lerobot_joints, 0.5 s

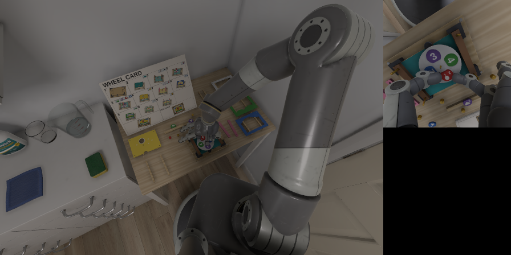R joints -4 45 34 128 -62 27 -28, 374 255 28, -5 6 -100, -27 96 7, 21, tips 0 -23 158, 30 112 167, 0 21 161, -30 112 166. Torso joints 830. Base. Head 20 62. Camera 0 179 860, 44 16 -88, 35 -94 0
{"j1.pos": -4.5, "j2.pos": 44.7, "j3.pos": 34.3, "j4.pos": 127.7, "j5.pos": -62.3, "j6.pos": 26.7, "j7.pos": -28.5, "grip.pos": 14, "thumb_x.pos": 0.0, "thumb_y.pos": -23.2, "thumb_z.pos": 157.6, "index_x.pos": 30.3, "index_y.pos": 112.0, "index_z.pos": 166.5, "middle_x.pos": 0.0, "middle_y.pos": 20.7, "middle_z.pos": 160.6, "ring_x.pos": -30.3, "ring_y.pos": 112.2, "ring_z.pos": 166.4, "t1.pos": 830.0, "forward.pos": 0.0, "left.pos": 0.0, "turn_left.pos": 0.0, "pan.pos": 20.3, "tilt.pos": 62.2}

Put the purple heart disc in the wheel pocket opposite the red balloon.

{"j1.pos": -4.5, "j2.pos": 44.7, "j3.pos": 34.3, "j4.pos": 127.8, "j5.pos": -62.3, "j6.pos": 26.6, "j7.pos": -28.5, "grip.pos": 19, "thumb_x.pos": 0.0, "thumb_y.pos": -27.3, "thumb_z.pos": 157.6, "index_x.pos": 30.3, "index_y.pos": 112.2, "index_z.pos": 166.1, "middle_x.pos": 0.0, "middle_y.pos": 24.8, "middle_z.pos": 160.6, "ring_x.pos": -30.3, "ring_y.pos": 111.8, "ring_z.pos": 166.6, "t1.pos": 830.0, "forward.pos": -0.1, "left.pos": 0.0, "turn_left.pos": 0.0, "pan.pos": 20.3, "tilt.pos": 62.2}
